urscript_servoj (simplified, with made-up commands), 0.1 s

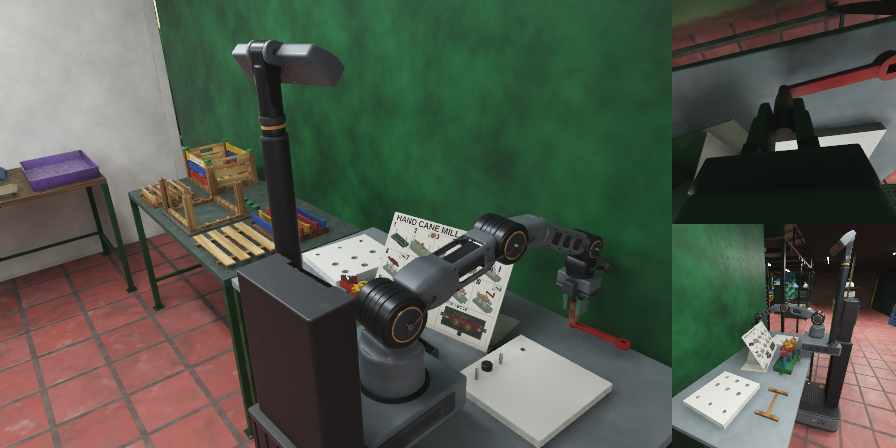R joints 7 71 46 0 64 -2, 680 -75 88, 0 0 -100, -8 -100 0, 24. Torso joints 577. Base. Camera -556 -663 918, 55 73 -40, 78 -62 -7
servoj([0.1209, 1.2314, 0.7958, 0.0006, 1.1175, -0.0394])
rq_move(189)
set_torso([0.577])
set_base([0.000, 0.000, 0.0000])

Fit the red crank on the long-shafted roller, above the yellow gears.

servoj([0.1072, 1.0484, 1.0159, 0.0013, 1.0817, -0.1840])
rq_move(228)
set_base([0.000, 0.000, -0.0001])
